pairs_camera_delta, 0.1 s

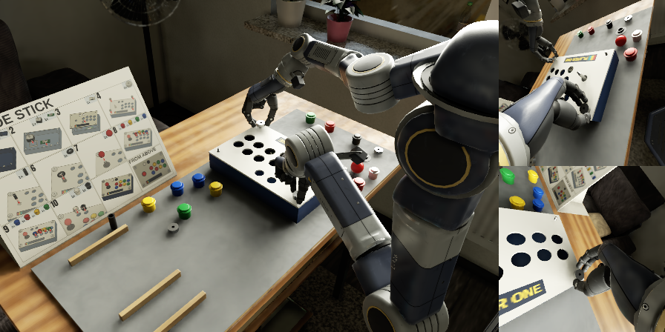R 32 -126 1180, -1 78 62, -100 -3 2, 22, tips 15 28 124, 24 66 125, 6 65 125, -10 40 66, -21 39 60. L 111 61 945, -1 78 62, 5 62 -78, 21, tips 15 -29 124, 24 -65 125, 6 -65 125, -10 -40 66, -21 -39 59. Base. Camera 715, 2 -78 -62

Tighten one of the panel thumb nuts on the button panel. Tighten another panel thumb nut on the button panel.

R: position x=+2 y=-2 z=+1 rotation rx=-0.2 ry=-0.4 rz=+0.0 grip=-4 thumb thumb_x=+0 thumb_y=-1 thumb_z=+0 index index_x=+0 index_y=-3 index_z=+0 middle middle_x=+0 middle_y=-4 middle_z=+1 ring ring_x=+0 ring_y=+0 ring_z=+0 little little_x=+0 little_y=+0 little_z=+0 | L: position x=+0 y=+0 z=-1 rotation rx=-0.4 ry=-0.1 rz=+0.0 grip=-18 thumb thumb_x=+0 thumb_y=-7 thumb_z=-2 index index_x=-1 index_y=+3 index_z=-1 middle middle_x=+0 middle_y=+3 middle_z=-1 ring ring_x=+0 ring_y=-1 ring_z=-1 little little_x=+0 little_y=+0 little_z=+0 | base forward=+0 left=+0 turn_left=+0.0
